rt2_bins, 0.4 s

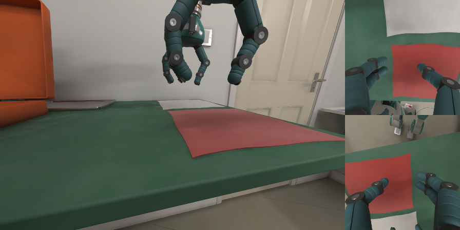R 365 2 1000, -1 5 -100, -30 95 5, 56, tips 0 -38 145, 12 35 146, -12 35 146. L 535 55 1000, -2 6 -100, 33 -94 -6, 61, tips 0 40 145, 12 -39 146, -12 -39 146. Base. Head 12 14. Camera 190 19 981, 95 19 -25, 20 -98 0

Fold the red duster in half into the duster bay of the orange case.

0 140 83 120 122 127 140 129 128 126 128 128 132 128 128 132 128 137 94 120 122 127 134 130 128 128 128 128 128 128 128 128 128 128 128 128 128 128
